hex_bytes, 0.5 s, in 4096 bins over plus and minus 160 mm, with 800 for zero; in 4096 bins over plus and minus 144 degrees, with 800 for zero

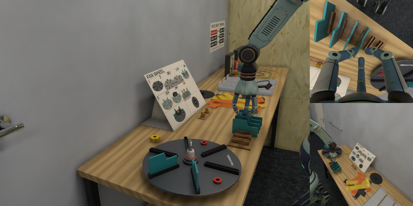R 357 414 966, -1 100 0, -51 0 -86, 21, tips 0 -19 147, 16 9 147, -16 9 147. Base. Camera 529, -2 34 94, 100 6 0

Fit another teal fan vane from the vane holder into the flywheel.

8007ED8657FF7FF803D9D800800800800800800800800800800800800
